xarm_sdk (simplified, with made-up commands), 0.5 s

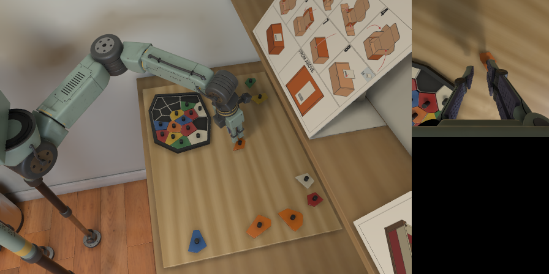R 820 -20 72, 24 8 -97, 32 -95 0, 26. Base. Camera 542 -578 859, 19 58 -80, 95 -31 0
arm.set_servo_cartesian([820.0, -19.7, 71.9, 179.8, -14.4, 18.6])
arm.set_gripper_position(184)
base.move(0.0, 0.0, 0.0)

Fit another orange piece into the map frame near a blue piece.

arm.set_servo_cartesian([839.2, -34.5, 58.6, 179.7, -13.7, 19.6])
base.move(0.0, 0.1, 0.0)
